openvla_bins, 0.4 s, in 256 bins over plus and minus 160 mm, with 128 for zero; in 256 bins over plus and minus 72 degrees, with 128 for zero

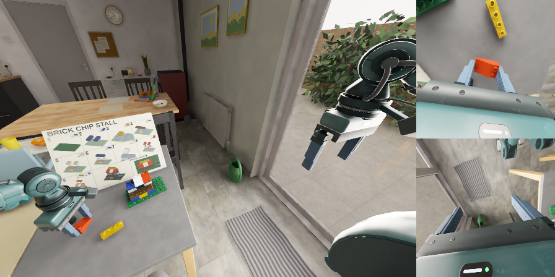R 291 50 339, 0 84 54, -95 16 -25, 110. L -422 284 460, 0 84 53, 3 53 -84, 47. Base. Camera 540, 0 -84 -54

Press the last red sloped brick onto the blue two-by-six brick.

128 128 128 128 128 128 255 144 96 137 128 176 158 82 128 128 128
